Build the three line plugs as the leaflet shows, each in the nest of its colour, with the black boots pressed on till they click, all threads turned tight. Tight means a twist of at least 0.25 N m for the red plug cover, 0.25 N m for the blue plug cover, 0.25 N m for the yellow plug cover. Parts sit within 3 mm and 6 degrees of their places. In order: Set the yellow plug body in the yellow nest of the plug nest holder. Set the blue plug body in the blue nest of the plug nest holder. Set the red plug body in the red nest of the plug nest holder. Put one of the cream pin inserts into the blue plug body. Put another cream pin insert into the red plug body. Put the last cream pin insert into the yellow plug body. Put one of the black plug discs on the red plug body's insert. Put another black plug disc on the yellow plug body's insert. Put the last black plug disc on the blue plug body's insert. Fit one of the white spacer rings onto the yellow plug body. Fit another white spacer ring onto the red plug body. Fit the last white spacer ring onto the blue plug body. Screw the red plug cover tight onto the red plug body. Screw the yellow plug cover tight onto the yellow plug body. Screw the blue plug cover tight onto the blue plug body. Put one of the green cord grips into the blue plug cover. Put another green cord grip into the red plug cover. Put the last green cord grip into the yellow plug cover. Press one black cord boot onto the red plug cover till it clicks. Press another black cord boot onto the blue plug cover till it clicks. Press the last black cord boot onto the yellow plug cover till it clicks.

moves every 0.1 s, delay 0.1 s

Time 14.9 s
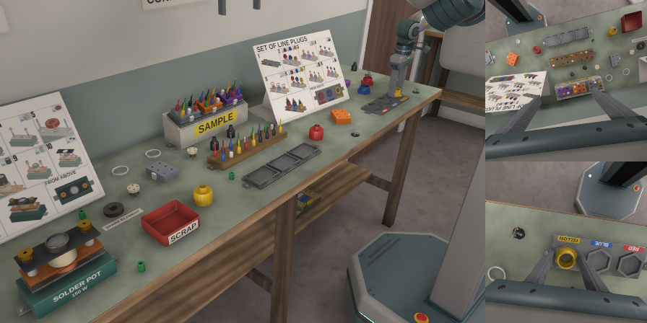C531 R664655655500600500430500428062e734551685 L499556571500600500425500434128e535478494

R500487500
R501477499
R498470500
R485473508500498500500
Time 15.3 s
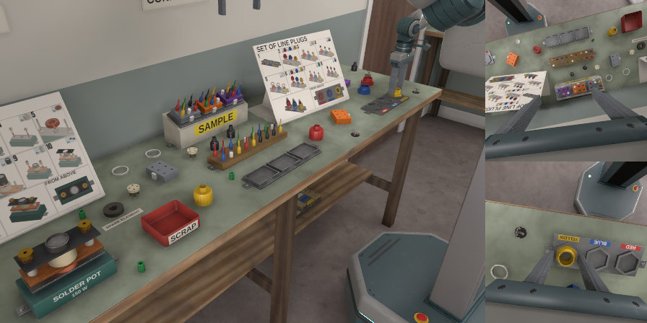C531 R663652655500600500430500428062e735549685 L499556571501600500425500434128e535478494

R469481517500496500500e475486506
R455491526500494500500e460489507
R448497530500493500506
R448499529500493500500
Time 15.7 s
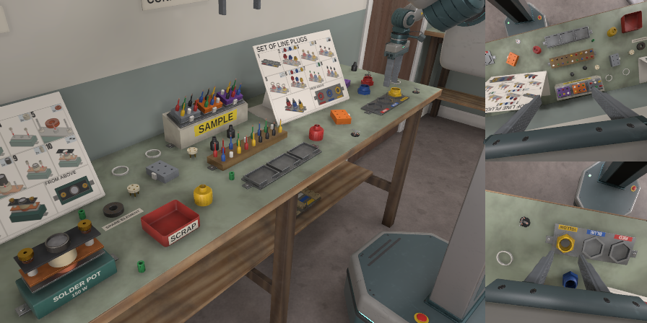C531 R656645659500600500433500426062e730545686 L499556571500600500425500434128e535478494

R452500526501494501500
R463499520501496501500
R475499514501497501500
R487499508
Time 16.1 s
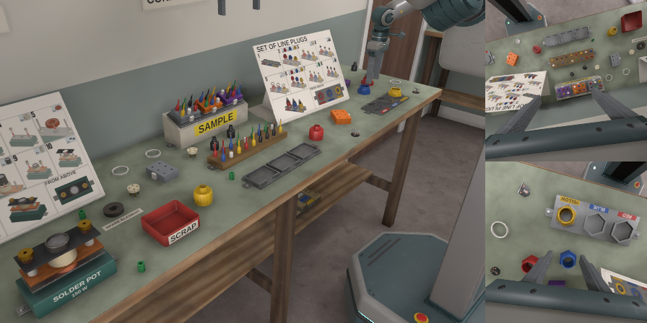C531 R640645668500600500438500421068e716544687 L498556571501600500425500434128e535478494

hold
hold
hold
hold
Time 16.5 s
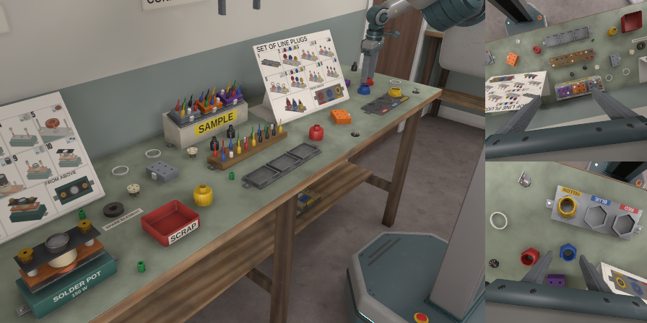C531 R636645671500600500439500420068e714545687 L499556571501600500425500434128e535478494

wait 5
R498506498
R496513497500499500500
R496523497
R497529498
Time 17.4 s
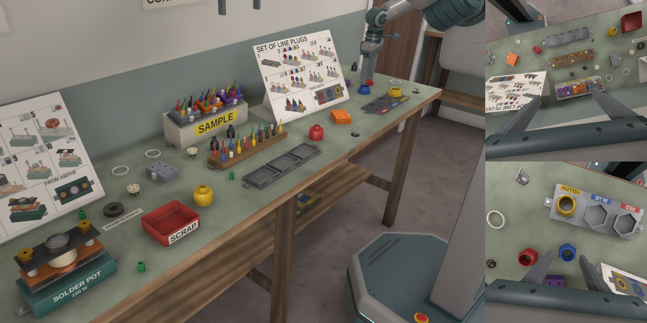C531 R635648670500600500440500420068e712546687 L499556571500600500425500434128e535478494

R499528498
R500521499500500500500
R501512499
hold
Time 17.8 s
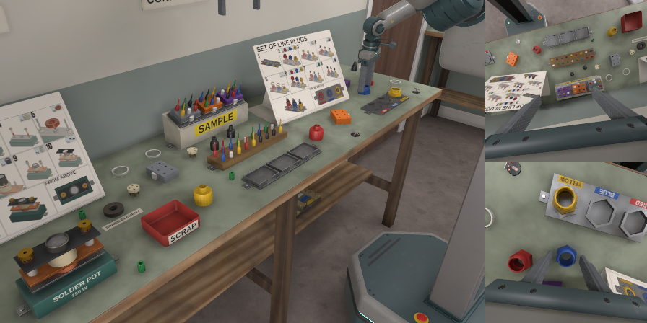C531 R635656670500600500440500420068e710551686 L499556571501600500425500434128e535478494

hold
hold
R501499500500500500477
hold
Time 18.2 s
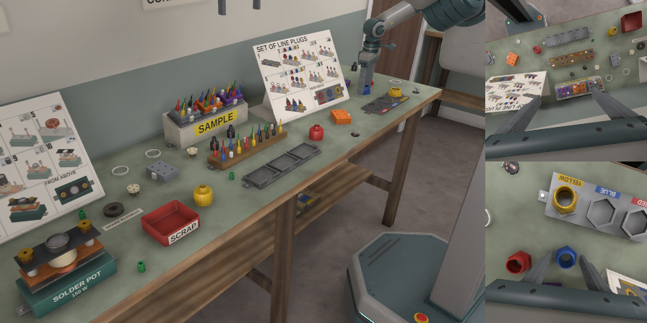C531 R635657670500600500440500420068e710552686 L499556571500600500425500434128e535478494

hold
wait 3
R500494499
R501488499
R502477497e502485502
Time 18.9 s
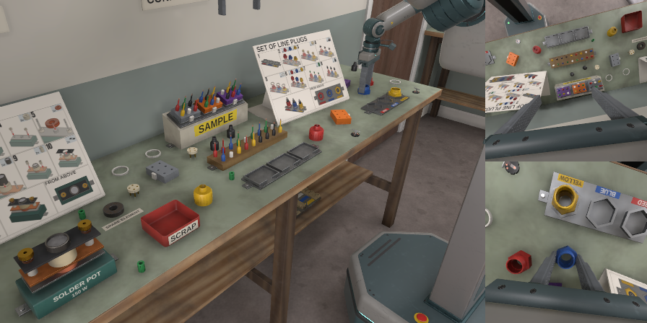C531 R635657670500600500440500420049e710552686 L499556571501600500425500434128e535478494

R504470492500501500500
R511474477500503500500
R519485461500505500500
R525495448500506500500
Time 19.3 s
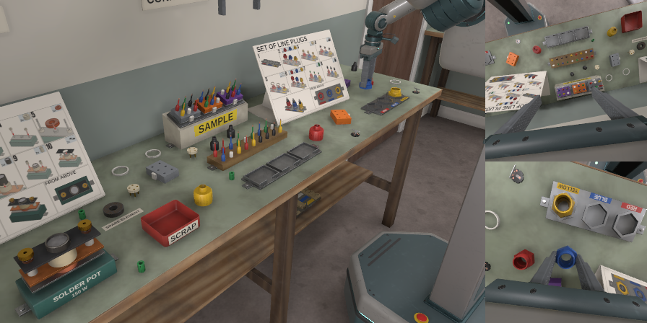C531 R636649667500600500439500421049e711547687 L499556571501600500425500434128e535478494

R528500443499507500500
R527502445499507500500
R524502450499506500500
R519501462e497507499
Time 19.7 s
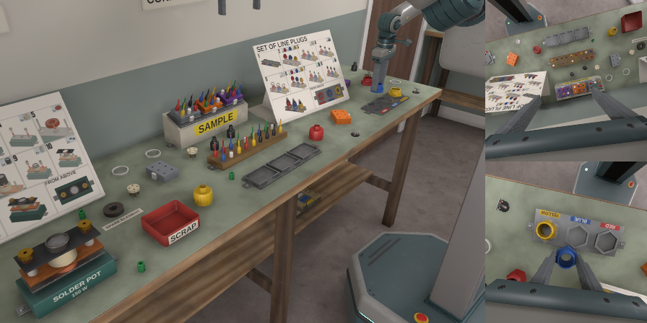C531 R643648653500600500434500425049e714549687 L499556571501600500425500434128e535478494

R513501473499503500500
R507500485
R504500492
hold
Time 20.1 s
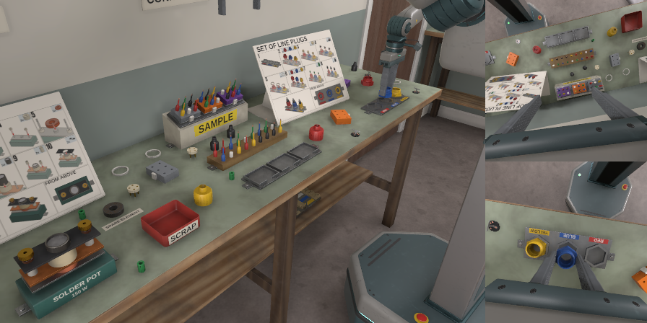C531 R648649640500600500430499428049e713551686 L499556571501600500425500434128e535478494

hold
hold
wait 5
R501504500501500500500
R502509499
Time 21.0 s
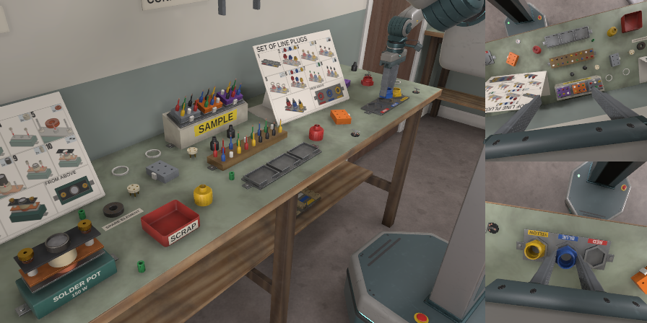C531 R649649640500600499430499428049e713552686 L499556571501600500425500434128e535478494

R502512499
R501513499
R501512500
R500510500
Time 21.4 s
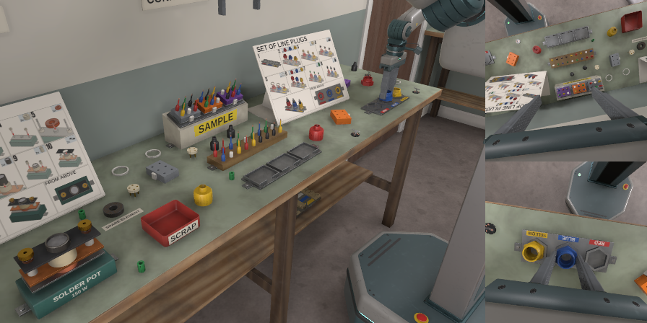C531 R649652639500600500430500428049e713554686 L499556571501600500425500434128e535478494

R501507499
hold
hold
hold
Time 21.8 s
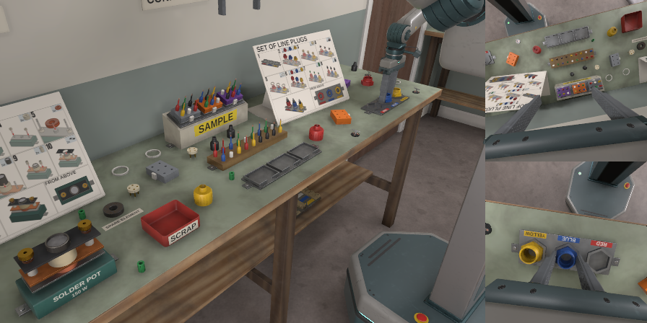C531 R649655640500600500430500428049e713556686 L499556571501600500425500434128e535478494

R501500499500500500513
hold
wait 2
R500496500
R501491500
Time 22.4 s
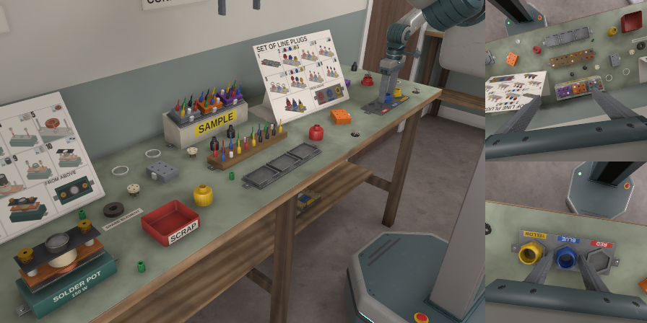C531 R649655639500600500430500428062e712556686 L499556571501600500425500434128e535478494

R501481500
R501470500
R500468510500504500500
R499475528500510500500
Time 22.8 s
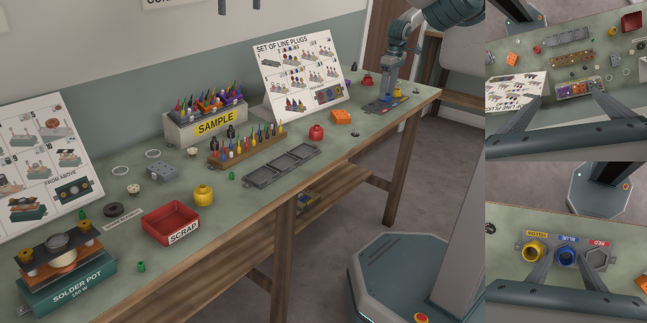C531 R649651639500600500430500428062e713553686 L499556571501600500425500434128e535478494

R498485544500517500500
R498491555500521500500e523485501
R498495559500523500506
R498495561500524500500
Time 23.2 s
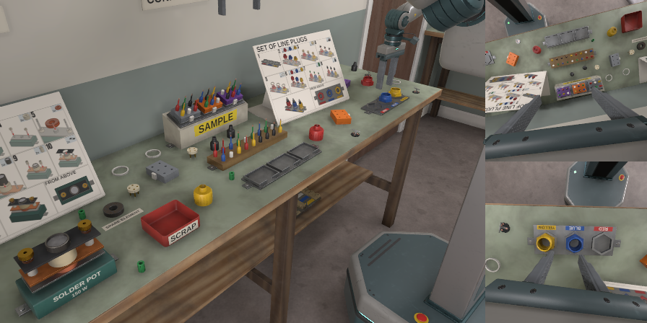C531 R648644651500600500420500440062e719548687 L499556571501600500425501434128e535478494

R497496561500524500500
R497496562500524500500
R497496562501524500500
R498496562501524500500
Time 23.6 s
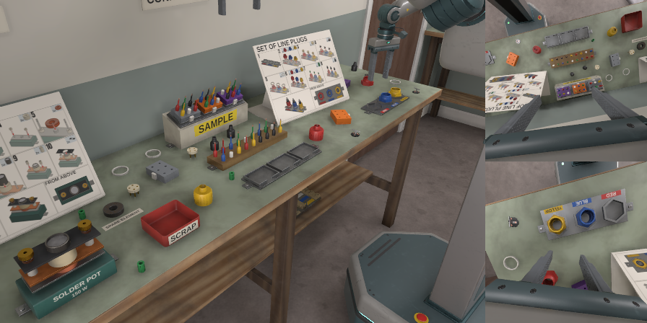C531 R647643671500600499407500463068e725545687 L499556571500600500425500434128e535478494

R498497559501523500500
R498500554501521500500
R498504542501517501500
R499508527
